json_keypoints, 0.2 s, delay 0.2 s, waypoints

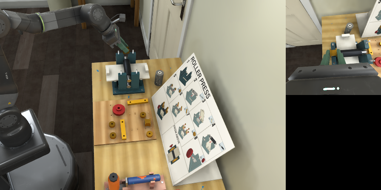R 644 -32 155, 53 -23 -82, -40 -92 0, 22. Base. Camera 198 -833 937, 37 52 -77, 85 -52 5
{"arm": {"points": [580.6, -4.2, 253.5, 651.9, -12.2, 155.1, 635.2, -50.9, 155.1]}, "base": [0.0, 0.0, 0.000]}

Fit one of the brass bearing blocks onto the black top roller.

{"arm": {"points": [580.6, -3.6, 247.2, 647.8, -21.3, 148.9, 639.9, -39.7, 148.8]}}
